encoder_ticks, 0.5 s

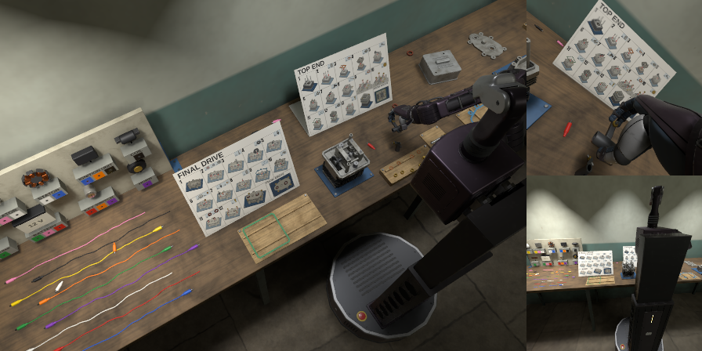R joints 55 60 -93 133 16 -77 94, 394 -171 163, 0 3 -100, 99 -14 0, 42, tips 13 11 105, 20 65 106, 5 65 105, -8 35 47, -18 34 43. Torso joints 799. Base. Camera -154 648 1407, 44 -20 -88, -49 -87 -5
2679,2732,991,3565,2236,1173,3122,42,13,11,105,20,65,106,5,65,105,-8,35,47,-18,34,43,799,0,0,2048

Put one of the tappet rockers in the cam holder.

3055,2506,696,3601,2383,1124,3371,27,13,20,104,19,61,105,5,60,104,-8,35,47,-18,34,43,799,0,0,2048
